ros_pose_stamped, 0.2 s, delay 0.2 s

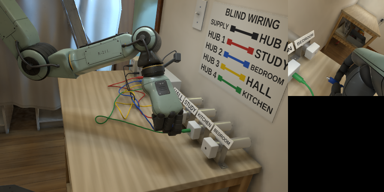R 430 -556 920, 13 5 -99, -34 -94 -9, 0, tips 23 44 127, 25 67 130, 8 54 76, -14 51 68. Base. Camera -58 -919 1315, 65 62 -44, 72 -68 11
pose: {position: {x: 0.4295, y: -0.5558, z: 0.9198}, orientation: {x: -0.982, y: 0.176, z: -0.061, w: 0.037}}
gripper: {position: 0.0000}
thumb: {thumb_x: 0.0227, thumb_y: 0.0441, thumb_z: 0.1275}
index: {index_x: 0.0249, index_y: 0.0670, index_z: 0.1302}
middle: {middle_x: 0.0084, middle_y: 0.0543, middle_z: 0.0757}
ring: {ring_x: -0.0136, ring_y: 0.0515, ring_z: 0.0678}
base: {forward: 0.0000, left: 0.0000, turn_left: 0.000}

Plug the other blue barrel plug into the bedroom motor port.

pose: {position: {x: 0.4222, y: -0.5996, z: 0.9152}, orientation: {x: -0.973, y: 0.222, z: -0.063, w: 0.018}}
thumb: {thumb_x: 0.0253, thumb_y: 0.0613, thumb_z: 0.1193}
index: {index_x: 0.0289, index_y: 0.0476, index_z: 0.1158}
middle: {middle_x: 0.0084, middle_y: 0.0534, middle_z: 0.0762}
ring: {ring_x: -0.0136, ring_y: 0.0507, ring_z: 0.0683}
base: {forward: 0.0001, left: 0.0000, turn_left: 0.000}
